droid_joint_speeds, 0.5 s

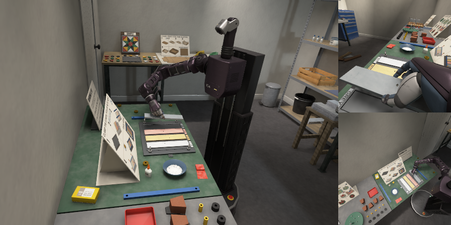R joints 44 59 -60 102 115 -65 -28, 369 -133 107, -51 28 -81, 44 90 3, 28, tips 14 13 105, 12 69 105, 5 38 53, -9 36 47, -18 35 43. Torso joints 692. Base. Camera 1052 884 765, -52 -72 -46, -83 55 7

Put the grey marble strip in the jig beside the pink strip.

[-0.13, -0.09, -0.08, -0.31, 0.03, -0.01, -0.41, 0.84, 0.000, 0.000, 0.000, 0.000, 0.000, 0.000, 0.000, 0.000, 0.000, 0.000, 0.000, 0.000, 0.000, 0.000, 0.000, 0.002, 0.000, 0.000, 0.000]
